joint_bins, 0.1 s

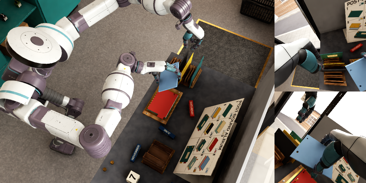R joints 141 19 -95 114 28 -86 89, 778 150 1042, 60 0 -80, 79 17 59, 111, tips 22 -11 153, 30 120 154, 6 120 154. L joints -40 128 101 84 83 -87 40, 852 339 1098, -15 -13 -98, -98 -11 17, 2, tips 21 -42 153, 24 -74 155, 8 -54 92. Torso joints 275. Base. Camera 845 -683 2372, -14 47 -87, 97 25 -1

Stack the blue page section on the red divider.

126 128 132 126 137 124 129 204 128 128 128 128 128 128 128 128 128 126 125 126 132 123 138 119 4 128 128 128 128 128 128 128 128 128 128 128 128 128
